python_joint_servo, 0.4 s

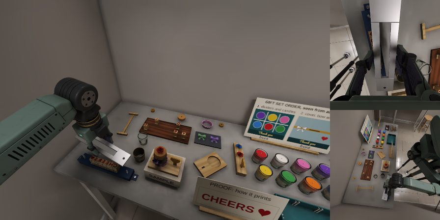R joints -120 101 73 121 79 94 -86, 460 359 118, 9 13 -99, 99 -13 7, 47. Torso joints 618. Base. Camera 237 28 539, 74 26 -62, 33 -94 0
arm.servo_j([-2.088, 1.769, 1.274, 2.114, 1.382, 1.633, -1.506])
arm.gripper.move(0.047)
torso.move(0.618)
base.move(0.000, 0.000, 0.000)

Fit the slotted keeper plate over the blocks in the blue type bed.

arm.servo_j([-2.092, 1.686, 1.351, 2.090, 1.365, 1.700, -1.609])
arm.gripper.move(0.043)
